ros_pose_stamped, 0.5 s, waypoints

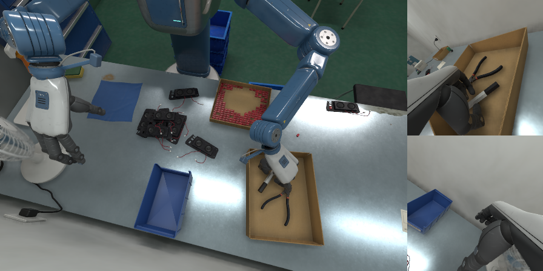R 833 -35 315, 0 0 -100, 100 0 0, 136, tips 21 -15 175, 30 148 177, 6 149 178, -18 150 173, -40 147 146. L 771 605 8, 1 2 -100, -53 -85 -3, 16, tips 24 -41 154, 24 -94 156, 9 -61 104, -14 -57 91, -30 -55 82. Camera 964 366 830, -36 -10 -93, -22 98 -2
right_pose: {position: {x: 0.8327, y: -0.0349, z: 0.3150}, orientation: {x: -0.707, y: -0.707, z: 0.002, w: 0.000}}
right_gripper: {position: 0.1363}
right_thumb: {thumb_x: 0.0212, thumb_y: -0.0155, thumb_z: 0.1753}
right_index: {index_x: 0.0299, index_y: 0.1484, index_z: 0.1770}
right_middle: {middle_x: 0.0056, middle_y: 0.1491, middle_z: 0.1780}
right_ring: {ring_x: -0.0178, ring_y: 0.1497, ring_z: 0.1727}
right_little: {little_x: -0.0399, little_y: 0.1470, little_z: 0.1459}
left_pose: {position: {x: 0.7706, y: 0.6047, z: 0.0079}, orientation: {x: -0.962, y: 0.273, z: -0.004, w: 0.012}}
left_gripper: {position: 0.0156}
left_thumb: {thumb_x: 0.0242, thumb_y: -0.0405, thumb_z: 0.1540}
left_index: {index_x: 0.0242, index_y: -0.0936, index_z: 0.1558}
left_middle: {middle_x: 0.0087, middle_y: -0.0613, middle_z: 0.1035}
left_ring: {ring_x: -0.0139, ring_y: -0.0573, ring_z: 0.0909}
left_little: {little_x: -0.0298, little_y: -0.0547, little_z: 0.0822}

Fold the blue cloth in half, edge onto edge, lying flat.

right_pose: {position: {x: 0.8327, y: -0.0349, z: 0.3150}, orientation: {x: -0.707, y: -0.707, z: 0.001, w: 0.000}}
left_pose: {position: {x: 0.7644, y: 0.5825, z: 0.1388}, orientation: {x: -0.962, y: 0.273, z: -0.004, w: 0.012}}
left_gripper: {position: 0.0182}
left_thumb: {thumb_x: 0.0243, thumb_y: -0.0384, thumb_z: 0.1544}
left_index: {index_x: 0.0238, index_y: -0.0944, index_z: 0.1561}
left_middle: {middle_x: 0.0083, middle_y: -0.0617, middle_z: 0.1053}
left_ring: {ring_x: -0.0139, ring_y: -0.0573, ring_z: 0.0939}
left_little: {little_x: -0.0299, little_y: -0.0547, little_z: 0.0842}
